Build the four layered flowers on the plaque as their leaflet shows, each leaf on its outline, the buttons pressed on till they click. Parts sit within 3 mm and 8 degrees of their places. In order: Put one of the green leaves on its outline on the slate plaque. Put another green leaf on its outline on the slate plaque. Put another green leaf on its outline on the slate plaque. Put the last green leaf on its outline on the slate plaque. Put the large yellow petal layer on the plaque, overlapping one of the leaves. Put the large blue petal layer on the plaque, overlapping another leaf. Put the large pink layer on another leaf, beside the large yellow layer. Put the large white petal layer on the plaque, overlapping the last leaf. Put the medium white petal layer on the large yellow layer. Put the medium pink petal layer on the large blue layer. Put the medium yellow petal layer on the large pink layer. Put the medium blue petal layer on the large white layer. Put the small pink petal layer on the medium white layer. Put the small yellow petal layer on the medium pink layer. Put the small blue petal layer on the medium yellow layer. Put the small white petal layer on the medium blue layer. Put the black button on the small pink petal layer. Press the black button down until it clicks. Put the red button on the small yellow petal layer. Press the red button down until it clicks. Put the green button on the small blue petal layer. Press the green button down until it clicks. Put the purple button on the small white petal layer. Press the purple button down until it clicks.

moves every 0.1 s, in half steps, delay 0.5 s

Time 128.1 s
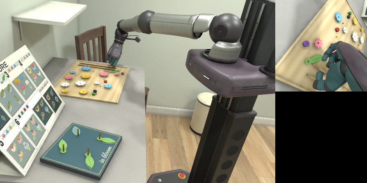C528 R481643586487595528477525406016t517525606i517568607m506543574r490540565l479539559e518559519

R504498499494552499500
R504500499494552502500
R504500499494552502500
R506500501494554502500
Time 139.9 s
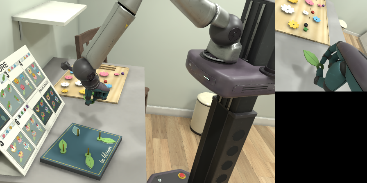C528 R466634452489599507552500585006t518531607i518560609m506545563r490543556l478542551e509511444

R491522422498522501500e489578473
R495522454500516500500e494562482
R497518477e496542495
Re495528504
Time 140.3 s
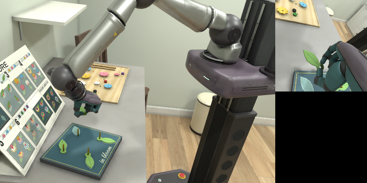C528 R463635430491599509569500572006t518531607i518560609m506545563r490543556l478542551e504524444

hold
R500500500498500501500
hold
hold
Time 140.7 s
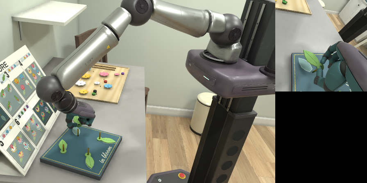C528 R462638422492599510575500566006t518531607i518560609m506545563r490543556l478542551e503535440

hold
hold
hold
R502498503
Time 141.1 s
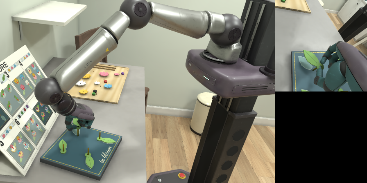C528 R462638422492599510576500566006t518531607i518560609m506545563r490543556l478542551e502536441

hold
R502498506
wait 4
R501500502500498503500
R500502503499496506500
R501506504499494508500
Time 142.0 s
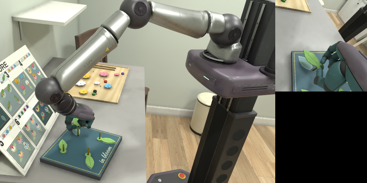C528 R462638422491599509575500566006t518531607i518560609m506545563r490543556l478542551e502536441

R501508504
R501512504t498507496i502489494
R501514502
R501514502
R501514502
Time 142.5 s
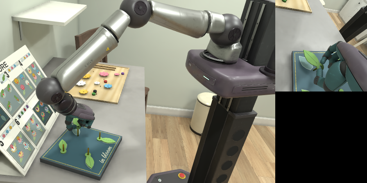C528 R462639422489599509574502567006t518531607i518560609m506545563r490543556l478542551e502535442

R501514502
R501514502
R501514502
R502514503
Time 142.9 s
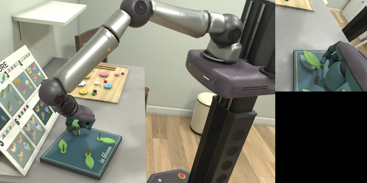C528 R461641422487599509574503568006t518531607i518560609m506545563r490543556l478542551e502535441

R502514503
R501514502
R501514502
R501514502
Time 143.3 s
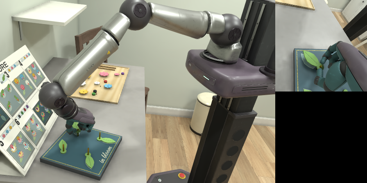C528 R461643422487599509574503568006t518531607i518560609m506545563r490543556l478542551e502537441

R502514503
R501514502
R501512502t499504498i501494497
R501506502t501500500i500499500
